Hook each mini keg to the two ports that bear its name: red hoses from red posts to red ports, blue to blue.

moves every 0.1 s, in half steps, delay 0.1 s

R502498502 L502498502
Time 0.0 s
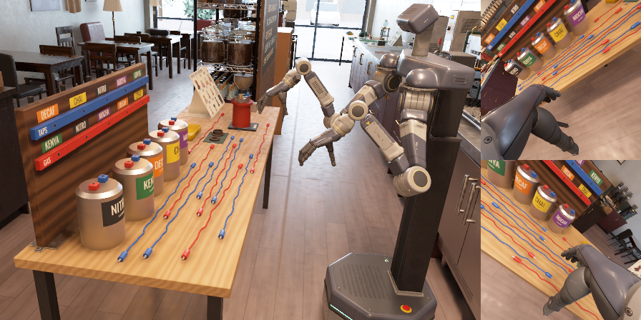C522 R541618695500600500400500509096t515488623i521606624m504606625r487607622l472604602e615627698 L576637597500600500600500491096t515512623i521394624m504394625r487393622l472396602e651638564

R502496502 L502496502
R502490502e500490500 L502488502e498490500
R502480502e500480500 L502478502e500480500
R504470502e500470500 L502470502e500470500
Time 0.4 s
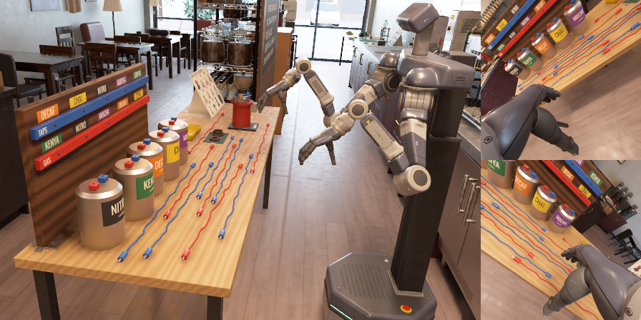C522 R541617695500600500400500509096t515488623i521606624m504606625r487607622l472604602e614626698 L576636597500600500600500491096t515512623i521394624m504394625r487393622l472396602e651637564

R504462504e500464500 L502462502e500464500
R502454502e498456500 L502454502e496458498
R502448502e494452501 L502448502e491452495
R502450502e496454500 L502450502e493454495
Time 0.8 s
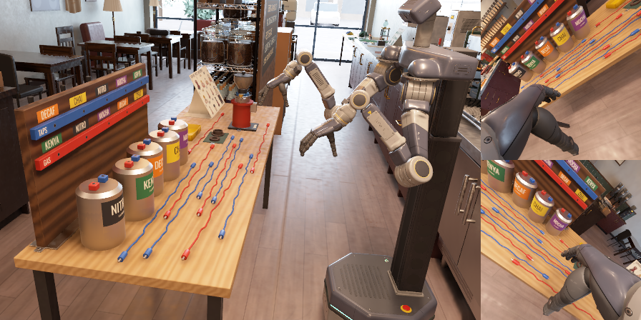C522 R541607695500600500400500509096t515488623i521606624m504606625r487607622l472604602e614618698 L576626597500600500600500491096t515512623i521394624m504394625r487393622l472396602e650629563

R502456502e498458500 L502456502e498458498
R502460502e500460500 L504460502e500460500
R502460504e500460500 L504460502e498460500
R502462504e500462500 L502460504e498462502
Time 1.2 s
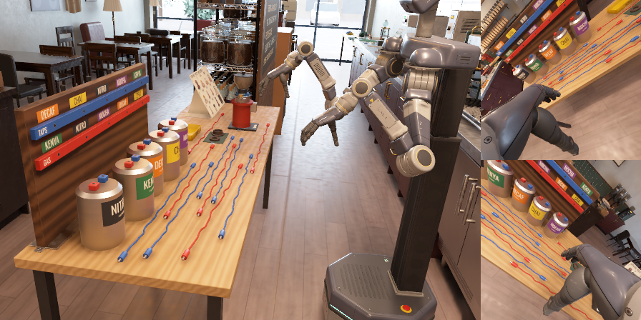C522 R541597695500600500400500509096t515488623i521606624m504606625r487607622l472604602e614608698 L576616597500600500600500491096t515512623i521394624m504394625r487393622l472396602e650619563

R502460502e500460500 L502458504e498460500
R502458502e498458500 L502458502e498458498
R504458502e500460500 L502460502e498460500
R504462502e500462502 L502462502e500462502
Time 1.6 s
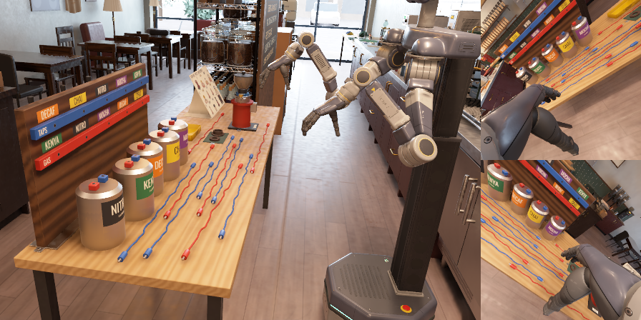C522 R541588695500600500400500509096t515488623i521606624m504606625r487607622l472604602e614599698 L576607597500600500600500491096t515512623i521394624m504394625r487393622l472396602e649610563

R502460502e500460502 L502460502e498460500
R502460504e500460500 L502460502e500460500
R502460504e500460500 L502458502e500460500
R502460502e500460500 L504458502e498460500
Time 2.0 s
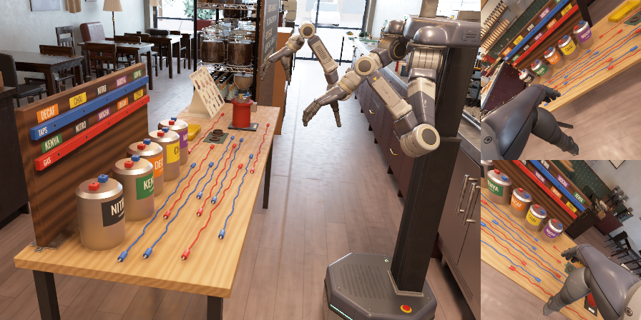C522 R541581695500600500400500509096t515488623i521606624m504606625r487607622l472604602e614590698 L576600597500600500600500491096t515512623i521394624m504394625r487393622l472396602e650601563

R502458502e498460500 L504458502e498460500
R504460502e500460500 L502460502e498460500
R504460502e500460500 L502460502e498460500
R502460502e500460500 L502460502e498460500
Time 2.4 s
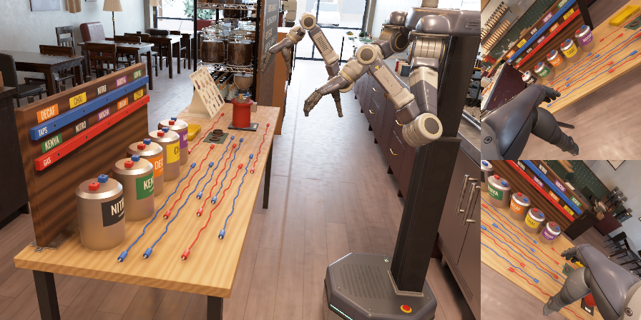C522 R541571695500600500400500509096t515488623i521606624m504606625r487607622l472604602e614581698 L576590597500600500600500491096t515512623i521394624m504394625r487393622l472396602e650592563

R502458502e498460500 L502458502e498460500
R502458502e498460502 L502458504e498460500
R504460504e500462502 L504460504e500460500
R504468504e504466500 L504466502e504464504
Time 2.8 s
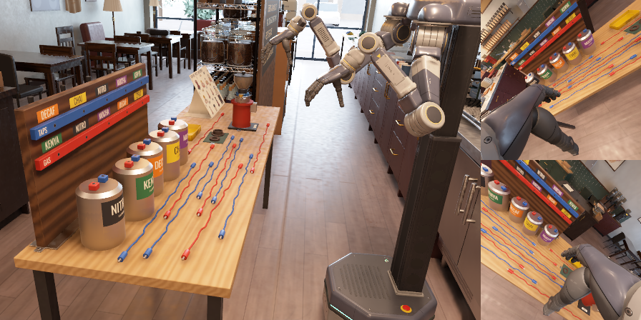C522 R541563695500600500400500509096t515488623i521606624m504606625r487607622l472604602e614572698 L576582597500600500600500491096t515512623i521394624m504394625r487393622l472396602e650583563

R502476502e506472501 L502476502e509472507
R502484502e502482502 L502486502e504484504
hold
hold
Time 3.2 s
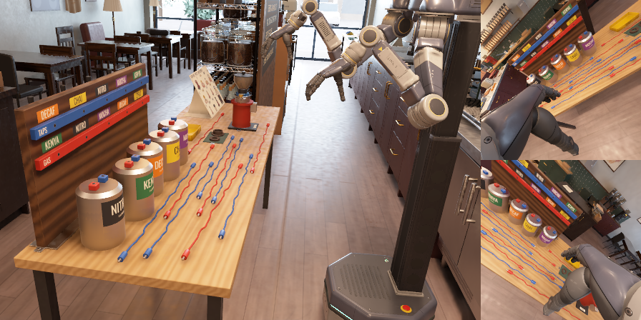C522 R541557695500600500400500509096t515488623i521606624m504606625r487607622l472604602e615566698 L576577597500600500600500491096t515512623i521394624m504394625r487393622l472396602e651577564

hold
hold
hold
R542512524485492509500t500504501i500496501m500495500r500495500l500497502 L508500501520486500500r500504500l500502501
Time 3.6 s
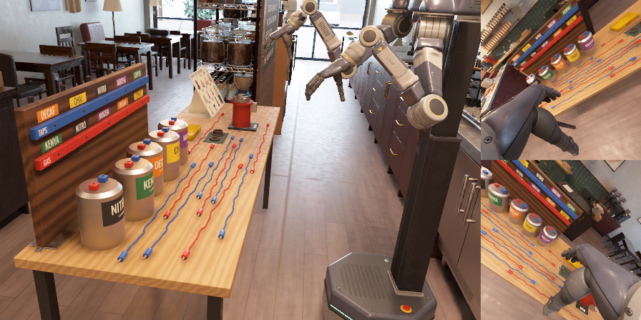C522 R541557695500600500400500509096t515488623i521606624m504606625r487607622l472604602e614566698 L576577597500600500600500491096t515512623i521394624m504394625r487393622l472396602e651577564

R581526549471484517500t500511503i500495502m500497501r500494500l500496502 L512504499538472499500t500490503i500505502m500503501r500506500l500504502
R600534563468484519500t500502501i500498501m500497500r500498500l500498501 L512506501543466504500t500497501i500503501m500503500r500503500l500502501
R607536567468488519500t500505500i500492500m500492500r500492500l500495503 L506506501541464510500t500495501i500506501m500509500r500505500l500504502
R607538567472490519500t500507499i500490500m500489499r500495500l500495503 L500506500537462515500t500497500i500505500m500509500r500505500l500505503
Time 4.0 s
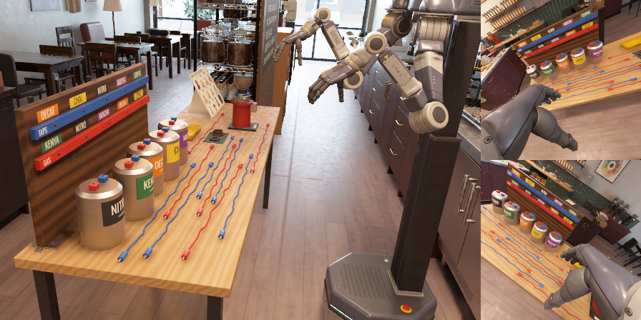C522 R557563704489597480401489500094t515494625i521602626m504602626r488602622l472601604e626579703 L577578597495596527599501512095t515507625i521398625m504397626r488398622l472399604e657584572

R604540563478492518500t500508502i500497501m500499500l500497501 L496508498532460517500t500493500i500508500m500507500r500505500
R602538557488492517500t501524500i500493501m500497500r500498500l501498501 L492512501522458520500t500497500i500504500m500505500r500505500l501505503
R601534555498492518500t500498498i500494499m500493500r500493500l500496502 L488514503510460521500t500494500i500504500m500504500r500505500l501504502
R597528551506490520500t500500498i500495498m500488500r500488500l500495502 L488512505496468520500t500497500i500504500m500505500r500505500l500504502
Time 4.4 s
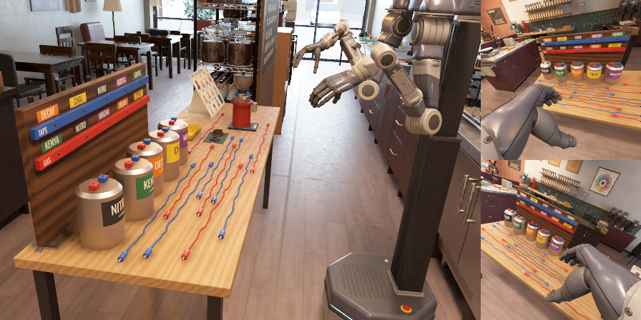C522 R580571716477591467404474496068t515510627i521591627m504595625r488595622l473595607e650592710 L575580598471586542590509543081t515501625i521406626m504406626r488405622l472406607e665594596

R593524546510486519500t499499498i500496498m500488500r500488500l500489502 L491510509484476520500t500493500i500508500m500505500r500505500l500505502e515490661
R588522542512484519500t500508499i500490500m500489500r500488500l500489501 L495510511476484518500t500491500i500504500m500505500r500505500e526472650
R586522538514482517500t500510500i500488500r500493500l500489500 L503512510470490519500t500490500i500507500m500508500r500509500l500505501e540458635
R586522536513482515500t500511500i500488500m500495500r500495500l500491500 L513510507468498519500t500492500i500504500m500505500r500505500e552450610
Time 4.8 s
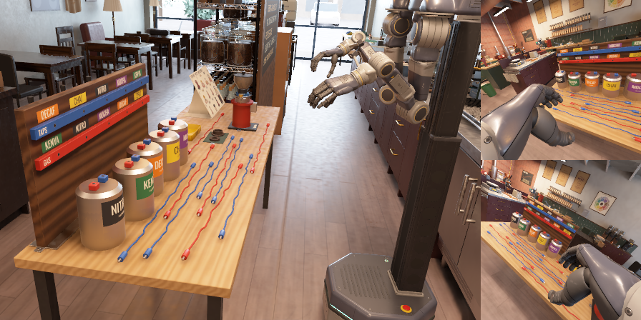C522 R599577727466590471410461484055t515511624i521581625m504580625r488580622l472582609e678595713 L572582599452585524579529554065t515492625i521412626m504412626r488412622l473411609e669593632

R586522538511482515500t500510500m500492500r500492500l500493500 L523508506469506517500i500507500m500505500r500508500l500506500
R582520537507482511500t500510500i500495500m500490500r500490500 L533506505473512514500m500505500l500503499
R571520532505484508500t500503500i500495500m500495500r500495500l500496500e509496493 L538502503479516512500t500498500i500505500m500505500r500505500l500503499e552470521
R542512518502490504500t500504500i500495500m500496500r500496500l500496500e506498501 L524500500489512507500t500498500i500505500m500505500r500504500l500503500e522482518
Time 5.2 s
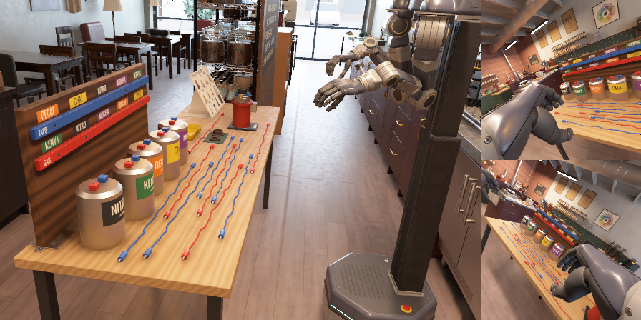C522 R615581735461588473416454471035t515522625i521572625m504572626r488572622l472574609e691593709 L576584600444582509577547543053t515487625i521419626m504419626r488420622l473418610e682583649

Rt500507498i500497499m500498499 L508500499t500497500l500503500e492490521
Rt501518495i500492498m500494498 Lt500490498i500506499m500504499e480492524
Rt500503500i500498500m500499500 L508500499496506500500t501477495i500512498m500507498r500504500l500505500e493492513
Rt501507499i500495500m500498500 L528500499490516503500t500497500i500503500m500504500e516494497
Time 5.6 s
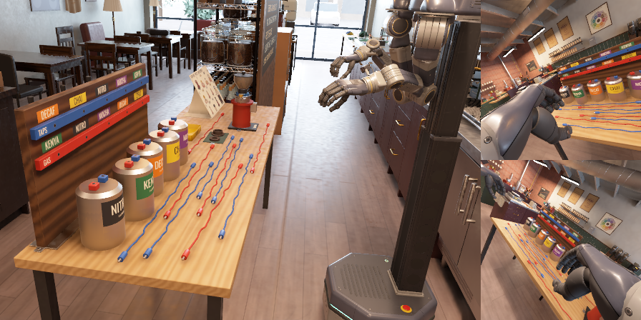C522 R621583738460588473419453467016t515534622i521564624m504566624r488568622l472570609e692592709 L579584600442581508577552536039t515479624i521426625m504425625r488424622l473421609e683579654

Rt499491502i500504501m500502501 L544498502490526505500t500493499i500505500m500504500r500507500l500507500e521498492
L554496501490530505500t499505502i500500501m500501501r500503500l500503500e507504491
L556494501490534503500r500504500l500504500e497514484
Rt500497501 L555494503490540501500t501491498i500506499m500503499l500503500e485526469
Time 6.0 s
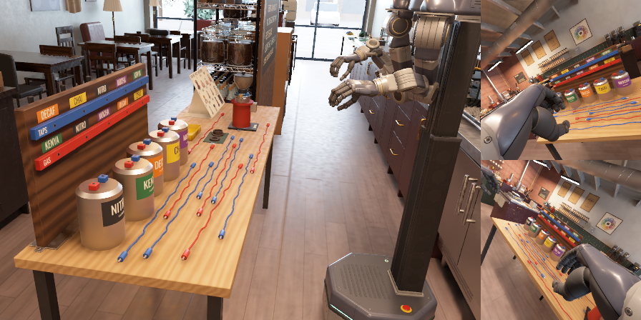C522 R621583738460588472418453467023t515529623i521566625m504567625r488568622l472570609e692593709 L587584601441580512580556519026t515472623i521432625m504429625r488430622l472427609e686579653

L552494501490542497500t500500501i500501500m500503500r500502500e474536456
L550496501491542495500t501494499i500504499m500502500
L546498502491546493500t499505502i500498501m500501501
L542500500491548491500
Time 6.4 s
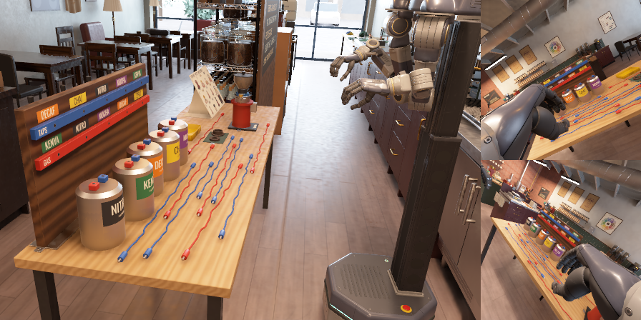C522 R620583738460588472418453467027t515526624i521568625m504567625r488568622l472570609e692592709 L601582602449582524582556485021t516469624i521435625m504432625r488432622l472430609e681585645

L534500499491546489500t500505501
L526500500491542489500t500502500i500499500
L516500501493532493500
hold
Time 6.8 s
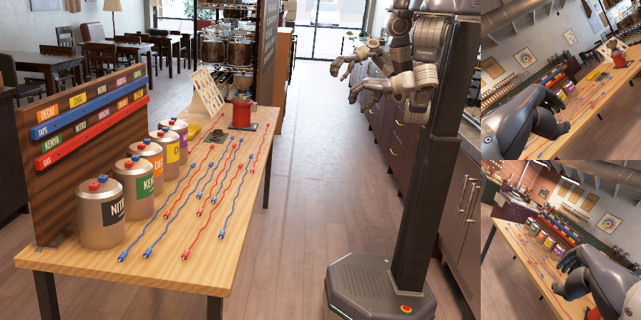C522 R620583737460588473418453467026t515526624i521568625m504567625r488568622l472570609e692592709 L608582602464587532575548455026t515474625i521433626m504432626r488432622l472430609e672593628

hold
hold
hold
hold
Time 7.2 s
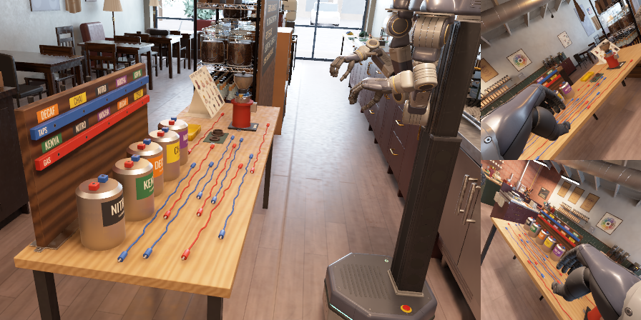C522 R620583737460588473418453467026t515526624i521568625m504567625r488568622l472570609e692592709 L608582603465588533574547452026t515474625i521433626m504432626r488432622l472430609e670594625

hold
B503499500
B509498499
B516496498
B523494498
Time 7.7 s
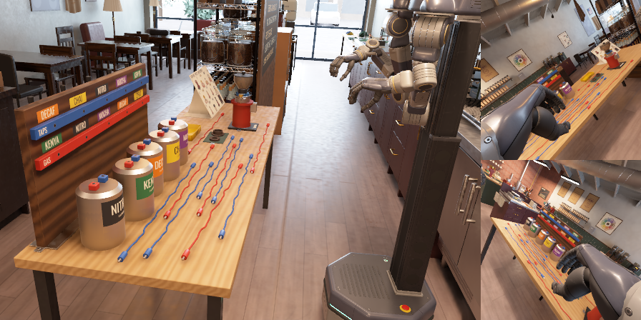C522 R620582738460588473419453467026t515526624i521568625m504567625r488568622l472570609e690592709 L607582603465588533574548452026t515474625i521433626m504432626r488432622l472430609e668594626

L492502503 B529492498
B534491497
B539490496
B544488496
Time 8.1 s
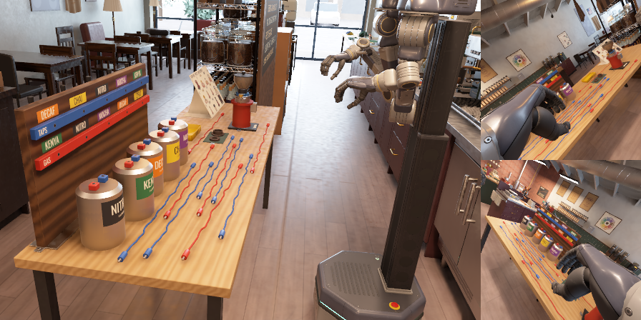C522 R610582742460588473418453467026t515526624i521568625m504567625r488568622l472570609e679592714 L597582607465588534574548452026t515474625i521433626m504432626r488432622l472430609e656594630

B548487496
B552486495
B555486495
B558485495
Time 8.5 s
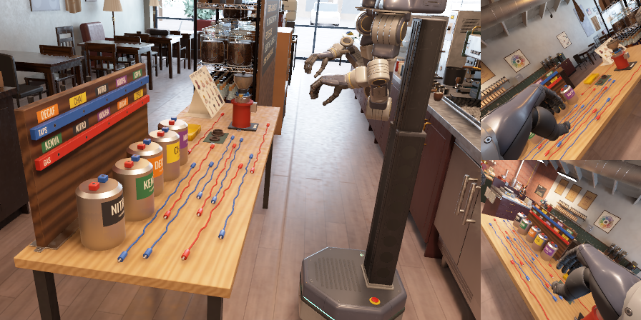C522 R591582750460588473418453468026t515526624i521568625m504567625r488568622l472570609e659592722 L576582615466588534573547451026t515474625i521433626m504432626r488432622l472430609e635594638

B560484495
B561483494
B562484494
B562484495
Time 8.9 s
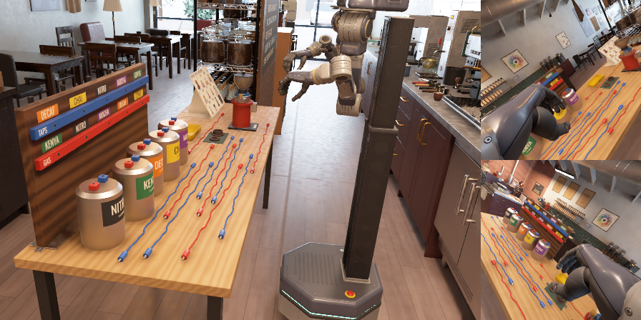C522 R563583763459588474417453470026t515526624i521568625m504567625r488568622l472570609e634592732 L546583628467588535572547450026t515474625i521433626m504432626r488432622l472430609e608594649

B561484495
B560484494
B558485494
B555485495
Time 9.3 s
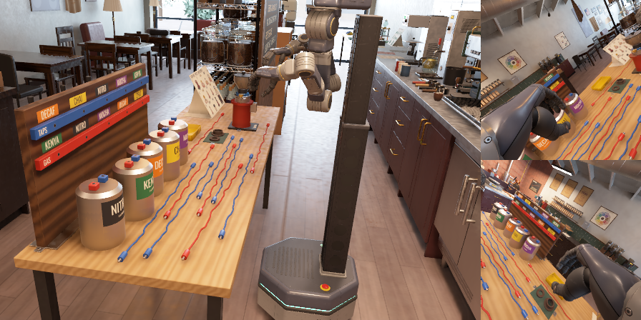C522 R538583775459588475417453471026t515526624i521568625m504567625r488568622l472570609e608592742 L518583641467588535571547448026t515474625i521433626m504432626r488432622l472430609e581594660

B551486496
B548487496
B543489496
B538490496
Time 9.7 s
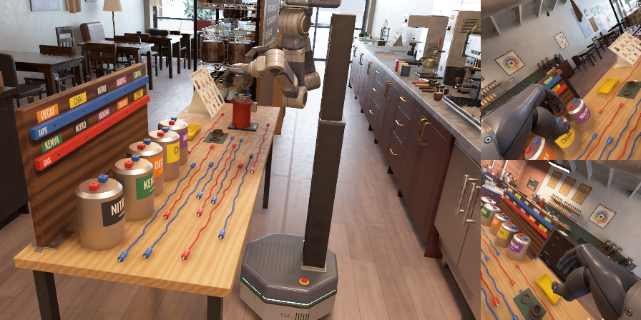C522 R517583786459588475416453472026t515526624i521568625m504567625r488568622l472570609e586592752 L495583652468588536571547447026t515474625i521433626m504432626r488432622l472430609e558594670

B533491497
B528492498
B522494498
B515496498
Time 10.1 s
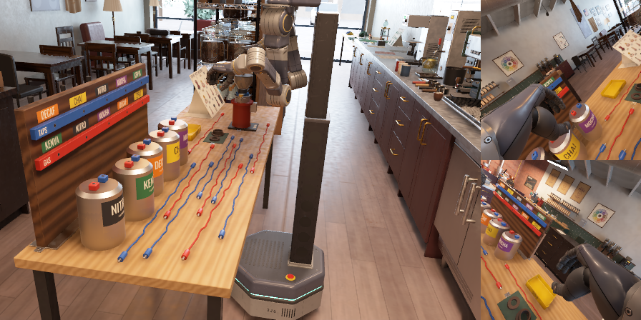C522 R503583793459588476416453473026t515526624i521568625m504567625r488568622l472570609e573592758 L480583659468588536570547447026t515474625i521433626m504432626r488432622l472430609e544594677

B509498499
hold
hold
hold
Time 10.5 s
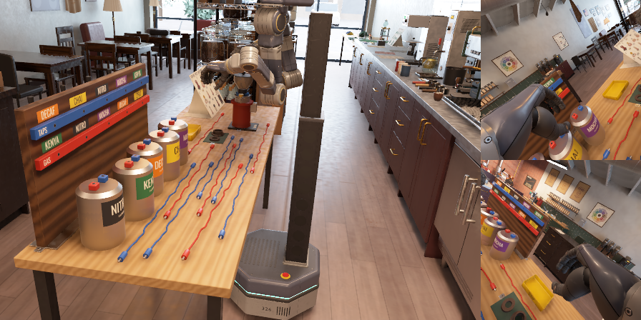C522 R499583795458588476416453474026t515526624i521568625m504567625r488568622l472570609e568592760 L476583662468588536570547446026t515474625i521433626m504432626r488432622l472430609e539594679

hold
hold
L492534541499496484500t500498500i500502500m500502500r500502500l500502500
L485566580497492468500t500495499r500503500
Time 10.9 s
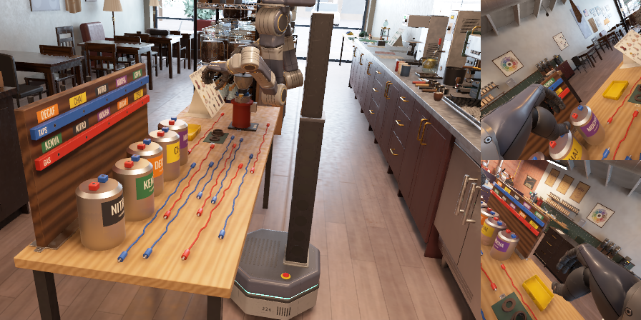C522 R500583794458588476416453473026t515526624i521568625m504567625r488568622l472570609e568592760 L477583661468588536570547446026t515474625i521433626m504432626r488432622l472430609e539594678

L486570590495492464500t501490498i500505499m500503499l500502500
L485564582491492465500t500499500i500501500m500501500
L484558572485494467500
L482552564481496468500
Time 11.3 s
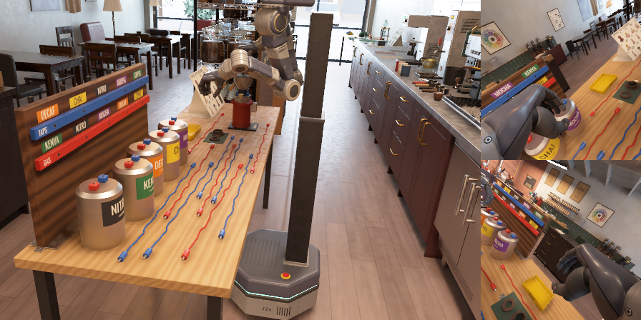C522 R500583795458588476416453474026t515526624i521568625m504567625r488568622l472570609e568592760 L473598679491595531582525449016t516467624i521437625m504435625r488435622l472432609e555589684

L482552564479496470500
L482554568477494472500t500501500
L484556572476494474500
L489558573476492478500
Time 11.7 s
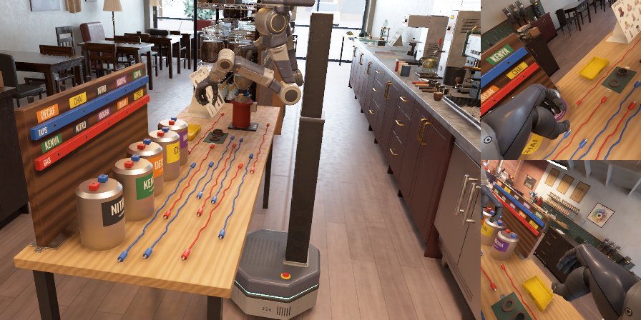C522 R500583794458588476416453474026t515526624i521568625m504567625r488568622l472570609e568592760 L470610693514598516587496450021t515471624i521435626m504435626r488435622l472433609e554592675

L491562575478488484500
L495564575479486492500
L501564574484482501500
L503564574491480509500
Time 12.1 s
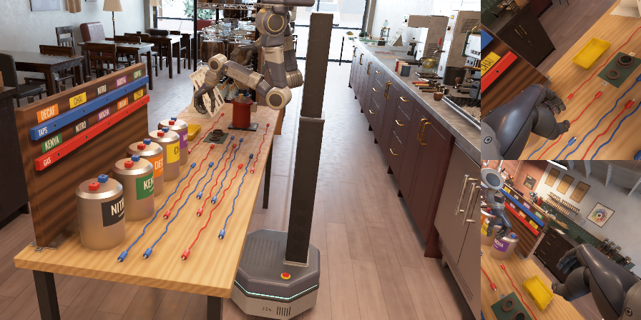C522 R500583795458588476416453474026t515526624i521568625m504567625r488568622l472570609e568592760 L468624709526597499588476460021t515471624i521435626m504435626r488435622l472433609e543595666

L506564570497480514500
L508560566500480518500
L510556561504482518500
L509556555506484518500
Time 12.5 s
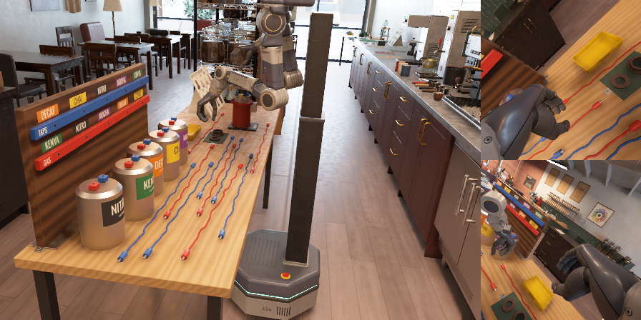C522 R500583795458588476416453474026t515526624i521568625m504567625r488568622l472570609e568592760 L469639725517599497595483474021t515471624i521435626m504435626r488435622l472433609e538595663

L509562549507486515500
L508568541509488515500
L507578528509494515500
L507582515511498515500
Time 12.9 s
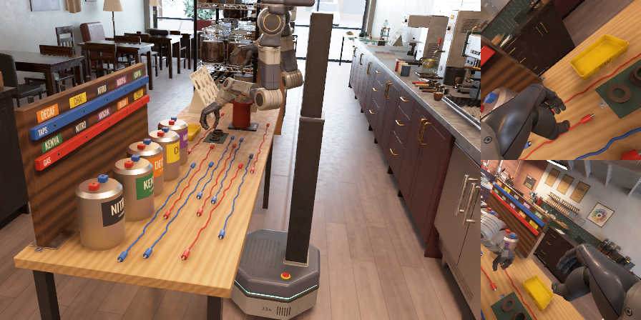C522 R500583795458588476416453474026t515526624i521568625m504567625r488568622l472570609e568592760 L470653737505600503599496484021t515471624i521435626m504435626r488435622l472433609e532596662

L507566505509500513500
L506542499507500509500
L504520498
hold
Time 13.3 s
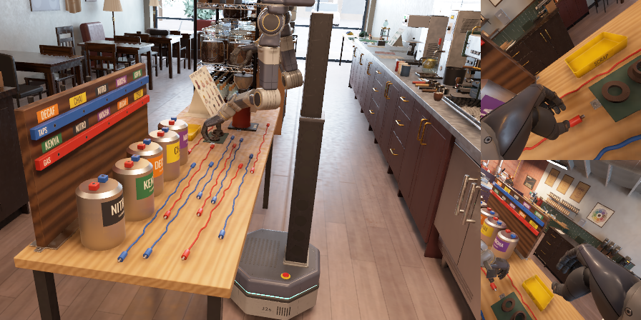C522 R500583795458588476416453474026t515526624i521568625m504567625r488568622l472570609e568592760 L470667740495599509599506484021t515471624i521435626m504435626r488435622l472433609e531596662

hold
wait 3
L502498498
hold
hold
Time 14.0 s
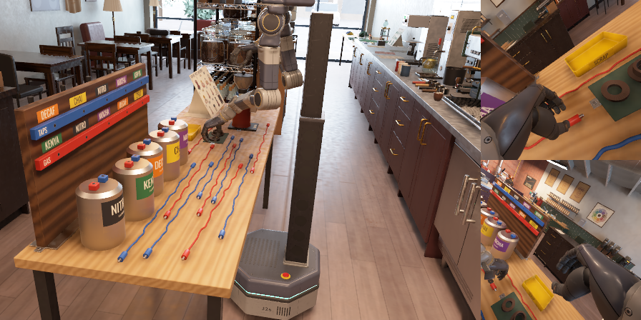C522 R500583795458588476416453474026t515526624i521568625m504567625r488568622l472570609e568592760 L471668739495599510599507484021t515471624i521435626m504435626r488435622l472433609e532596661

L504528498
L506554499
L504546500e456498502
L502528498e468498501
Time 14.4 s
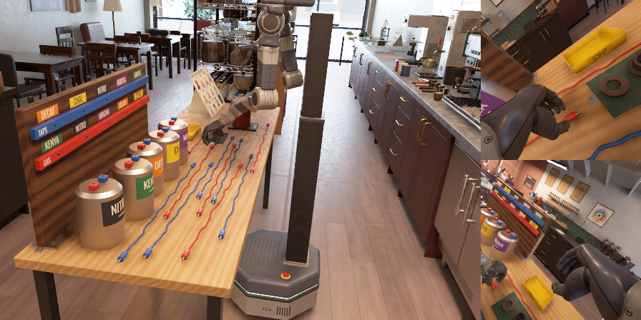C522 R500583795458588476416453474026t515526624i521568625m504567625r488568622l472570609e568593760 L471674739495599510599507484021t515471624i521435626m504435626r488435622l472433609e527596662

L500518498
L502512500
L502510498t501496500i500505500m500505500r500504500l500504500
Lt501495500i500506500r500505500l500505500
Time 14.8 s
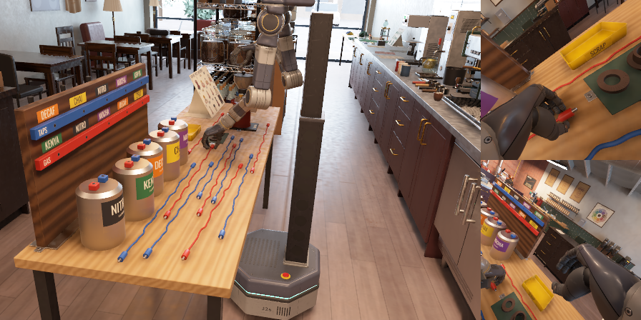C522 R500583795458588476416453474026t515526624i521568625m504567625r488568622l472570609e568592760 L471678740495599510599507484022t514471624i521435626m504435626r488435622l472433609e522595662

Li500506500m500506500r500505500l500505500
Lt501495500i500502500m500506500r500505500l500505500
Lt501500500m500506500r500505500l500505500
L502510496t502492498i500505498m500501499r500506500l500506500
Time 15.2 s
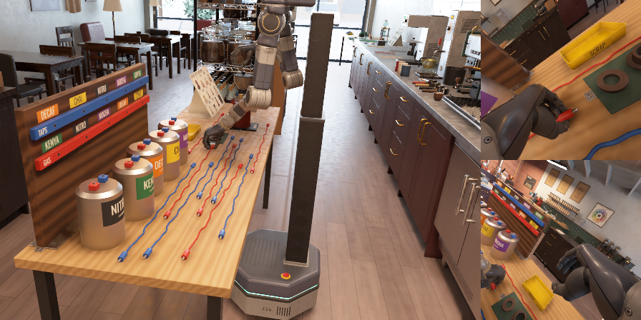C522 R500583795458588476416453474026t515526624i521568625m504567625r488568622l472570609e568592760 L471678740495599510599507484015t514471625i521440626m504441626r488441622l472439609e522595662

Lt503481494i500511496m500503497
Lt504470488i499515494m500505496
L500510496500500502500t504469488i499516494m500508496r500502500l501502500
hold
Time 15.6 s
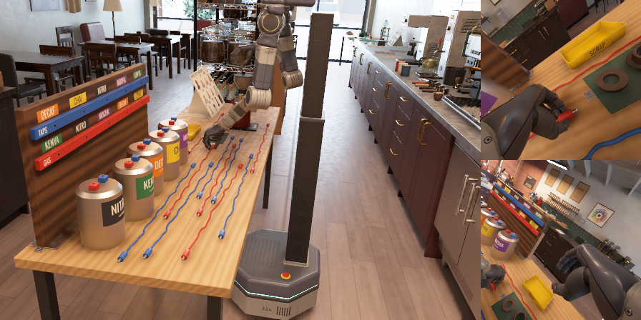C522 R500583795458588476416453474026t515526624i521568625m504567625r488568622l472570609e568593760 L471678740495599510599506484012t514469624i521442625m504442625r488446622l472444609e522595662

hold
Lt504470488i498517493m501508497r500502499
Ll500501500
L500506496
L500492496
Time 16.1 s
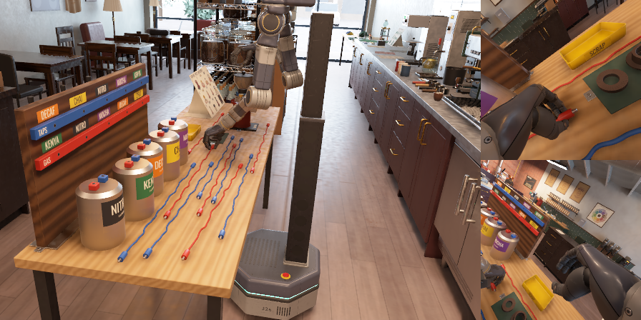C522 R500583795458588476416453474026t515526624i521568625m504567625r488568622l472570609e568593760 L471678740495599511599507484012t514468624i520442625m504442625r487446622l473446609e522595662

L502476496
L509464491
L517464484500502500500
L518464480
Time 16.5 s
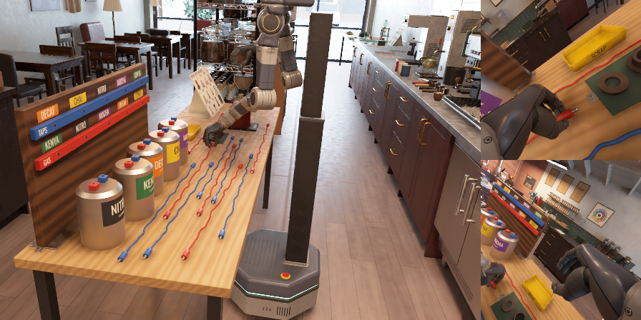C522 R499583795458588476416453474026t515526624i521568625m504567625r488568622l472570609e568593760 L472674739495599510599507484011t514468624i520441626m504442625r487446622l473447609e530596661

L516464478498500500500
L514462479496504500500
L512460477492508503500
L510456473488512505500
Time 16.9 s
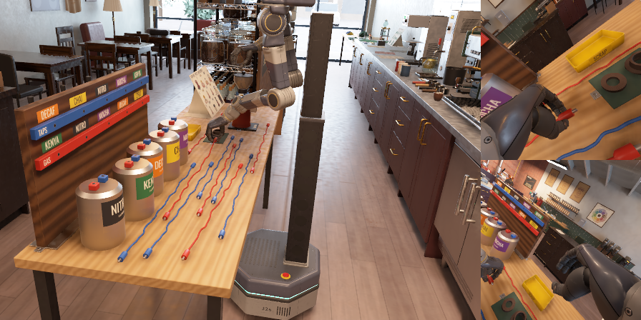C522 R500583795458588476416453474026t515526624i521568625m504567625r488568622l472570609e568593760 L475666734495600509598506482011t514468624i520441626m504442625r487446622l473447609e547594663

L505452469484516505500
L503450468480520506500
L499452470476522506500
L497452470474522506500
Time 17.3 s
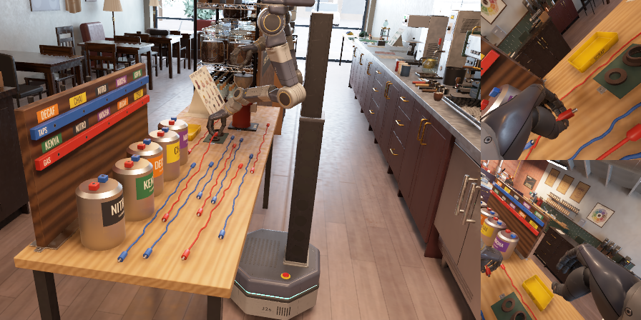C522 R500583795458588476416453474026t515526624i521568625m504567625r488568622l472570609e568593760 L476655728492600498595507470011t514468624i520441626m504442625r487446622l473447609e557591662

L495452468475524508500
L495452468475526508500
L495450466474524506500
L495448466475524508500
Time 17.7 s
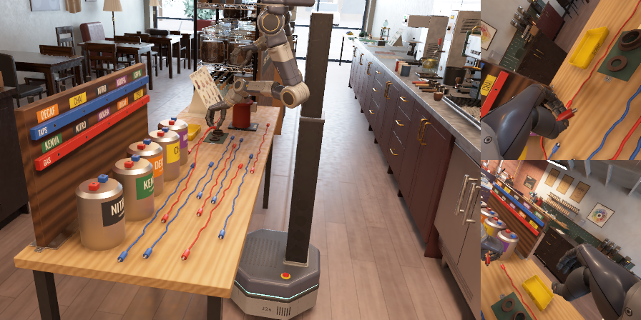C522 R500583795458588476416453474026t515526624i521568625m504567625r488568622l472570609e568593760 L475646721485597483588506454011t514468624i520441626m504442625r487446622l473447609e559590660

L495446464477524510500
L495444464477524512500
L495442462475524514500
L494440460477522516500
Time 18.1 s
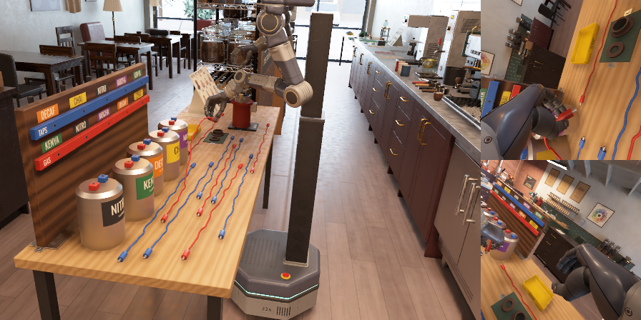C522 R500583795458588476416453474026t515526624i521568625m504567625r488568622l472570609e568593760 L473634713474592469578501437011t514468624i520441626m504442625r487446622l473447609e562588657

L492440461480522518500
L486440461482522522500
L476444460484520524500
L460448459486520525500
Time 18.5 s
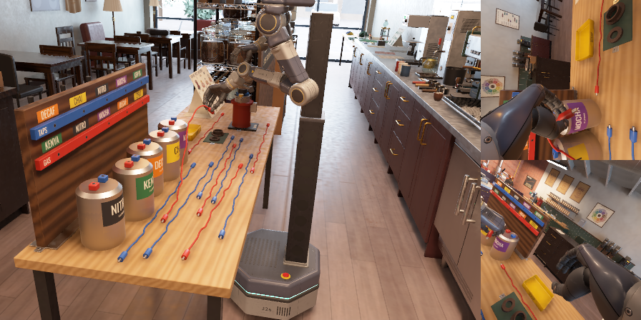C522 R500583795458588476416453474026t515526624i521568625m504567625r488568622l472570609e568593760 L471620704456581461566499425011t514468624i520441626m504442625r487446622l473447609e567585652

L444454461486520527500
L430460462486518525500
L424464463488518523500
L429468466490516523500
